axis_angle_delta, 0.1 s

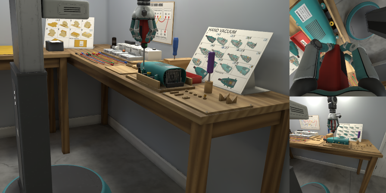R 394 -194 1059, 2 0 -100, -17 99 -1, 37, tips 0 -29 145, 21 -8 145, 14 21 145, -17 19 145, -30 -11 145. Base. Camera -278 -1449 1179, 47 84 -27, 88 -47 4

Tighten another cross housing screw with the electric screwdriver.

position: 0.0 0.0 0.1; gripper: 2.3; thumb: -0.2 4.3 -3.3; index: -4.5 0.6 -4.1; middle: -2.1 -3.7 -3.3; ring: 2.7 -4.1 -4.7; little: 5.6 1.9 -6.1
base: 0.0 0.0 0.0
